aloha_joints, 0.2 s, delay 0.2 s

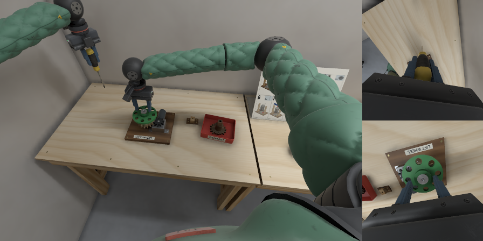R joints 82 32 -94 106 -99 83 -80, 722 -25 161, -1 1 -100, 42 91 0, 52. L joints 85 31 -78 82 -96 98 80, 913 139 332, 0 0 -100, 50 -86 0, 29. Torso joints 765. Base. Head -18 49. Camera 143 -23 720, 61 -20 -76, -31 -95 0
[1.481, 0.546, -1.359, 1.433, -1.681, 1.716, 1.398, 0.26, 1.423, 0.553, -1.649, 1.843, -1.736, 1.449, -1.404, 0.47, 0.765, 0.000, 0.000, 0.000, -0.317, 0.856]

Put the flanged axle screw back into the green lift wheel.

[1.463, 0.537, -1.339, 1.616, -1.659, 1.739, 1.843, 0.00, 1.366, 0.635, -1.502, 1.716, -1.304, 1.464, -1.438, 0.57, 0.764, 0.000, 0.000, 0.000, -0.314, 0.854]
